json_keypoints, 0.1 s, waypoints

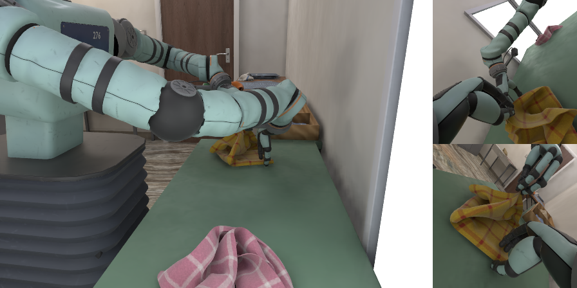R 486 139 14, -2 8 -100, -22 97 8, 26, tips 12 20 104, 18 59 105, 4 59 105. L 408 207 97, 24 -24 -94, -66 67 -34, 0, tips 14 -36 103, 18 -43 104, 4 -44 105. Base. Camera 489 -668 297, -15 95 -29, 99 15 -1
{"right": {"points": [488.9, 129.3, 133.3, 491.2, 116.7, 11.8, 481.1, 161.2, 15.7], "thumb": [12.4, 20.3, 104.2], "index": [17.7, 58.8, 105.4], "middle": [3.7, 58.5, 105.0]}, "left": {"points": [379.4, 236.3, 209.3, 401.6, 213.7, 93.1, 414.8, 200.3, 100.0], "thumb": [13.8, -35.8, 103.1], "index": [17.7, -43.1, 104.0], "middle": [3.9, -43.9, 104.5]}, "base": [0.0, 0.0, 0.000]}

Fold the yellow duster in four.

{"right": {"points": [488.6, 128.7, 130.7, 490.6, 117.4, 9.2, 481.5, 159.9, 13.0], "thumb": [12.3, 21.4, 104.1], "index": [17.7, 56.8, 105.4], "middle": [3.7, 56.5, 105.0]}, "left": {"points": [380.3, 235.7, 209.5, 401.7, 213.6, 93.1, 415.2, 200.4, 99.8], "thumb": [14.4, -43.7, 99.7], "index": [17.1, -37.7, 101.7], "middle": [3.6, -41.6, 103.4]}, "base": [0.0, -0.1, 0.000]}
